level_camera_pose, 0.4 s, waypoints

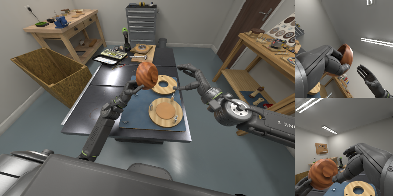R 116 244 300, -83 31 46, 21 -59 78, 71, tips 13 -2 104, 17 81 105, 3 81 105, -10 82 102, -23 79 90. L -21 297 312, 93 -35 -9, 6 37 -93, 0, tips 17 -35 103, 17 -48 105, 5 -44 103, -10 -42 101, -22 -45 91. Base. Camera 517, 0 78 63, 100 0 0
R529561325417531546521441578071t500500500i500500500m500500500r500500500l500500500 L495574328593465491506537407000t500500500i500500500m500500500r500500500l500500500 B500500500

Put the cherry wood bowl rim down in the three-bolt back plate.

R513567333417531546521441578062t500507500i500496500m500498500r500496500l499500500 Lt494467478i499525486m499508496r501503498l500501500 B499500500
